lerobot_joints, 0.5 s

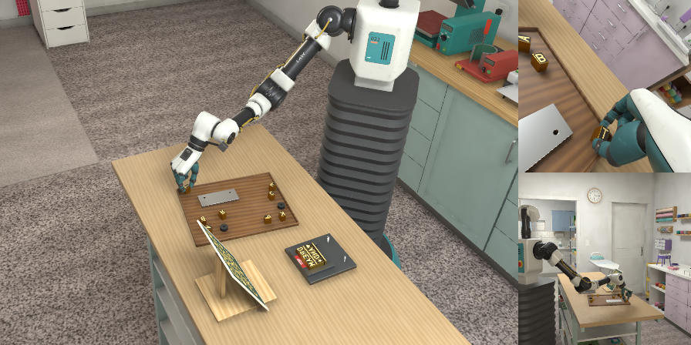R joints 27 30 65 16 -59 19, 547 -525 38, 0 0 -100, 88 -48 0, 7, tips 15 32 124, 15 62 125, 7 45 63, -10 43 56, -22 42 51. Torso joints 433. Base. Camera 1850 62 1204, -77 -20 -61, -28 96 4
{"j1.pos": 26.8, "j2.pos": 30.3, "j3.pos": 65.3, "j4.pos": 15.5, "j5.pos": -59.3, "j6.pos": 19.2, "grip.pos": 7, "thumb_x.pos": 15.4, "thumb_y.pos": 31.8, "thumb_z.pos": 123.9, "index_x.pos": 15.3, "index_y.pos": 62.4, "index_z.pos": 124.9, "middle_x.pos": 6.8, "middle_y.pos": 44.8, "middle_z.pos": 63.2, "ring_x.pos": -10.1, "ring_y.pos": 43.4, "ring_z.pos": 55.7, "little_x.pos": -21.9, "little_y.pos": 41.9, "little_z.pos": 51.2, "t1.pos": 433.5, "forward.pos": 0.0, "left.pos": 0.0, "turn_left.pos": 0.0}

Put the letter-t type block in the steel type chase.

{"j1.pos": 24.6, "j2.pos": 26.4, "j3.pos": 79.6, "j4.pos": 3.3, "j5.pos": -74.9, "j6.pos": 36.7, "grip.pos": 0, "thumb_x.pos": 18.4, "thumb_y.pos": 57.5, "thumb_z.pos": 113.4, "index_x.pos": 20.2, "index_y.pos": 37.0, "index_z.pos": 114.4, "middle_x.pos": 6.7, "middle_y.pos": 44.8, "middle_z.pos": 63.1, "ring_x.pos": -10.2, "ring_y.pos": 43.7, "ring_z.pos": 55.5, "little_x.pos": -21.4, "little_y.pos": 41.3, "little_z.pos": 51.2, "t1.pos": 433.5, "forward.pos": 0.0, "left.pos": 0.0, "turn_left.pos": 0.0}
